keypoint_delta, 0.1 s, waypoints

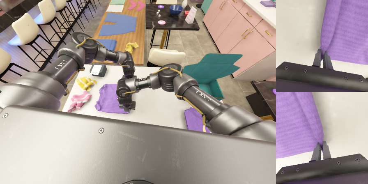R -72 696 219, 0 100 0, 100 0 -10, 8. L -66 696 433, 0 100 1, -100 0 5, 8. Base. Head 8 62. Camera 747, 0 88 47, 100 0 0

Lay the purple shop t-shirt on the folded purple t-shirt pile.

R497466500507501498498501499 L498466501505501498496501498 B500500500 E502499
